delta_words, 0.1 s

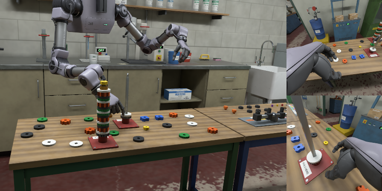R -116 410 1277, 23 89 39, 81 5 -58, 45, tips 15 5 124, 24 86 125, 5 44 72, -11 40 64, -27 37 58. L 228 171 1720, -41 89 -21, -55 -5 83, 45, tips 15 -17 124, 23 -77 125, 5 -77 125, -11 -40 66, -27 -38 59. Base. Camera 493, 1 24 97, 100 -6 0

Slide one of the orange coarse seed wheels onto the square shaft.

R left 27 down 6 near 18 cw 10 close 1t499501500i500500500m500500501r500500501l500500501 L right 0t500500500i500500500r500500500l500500500 B500500500
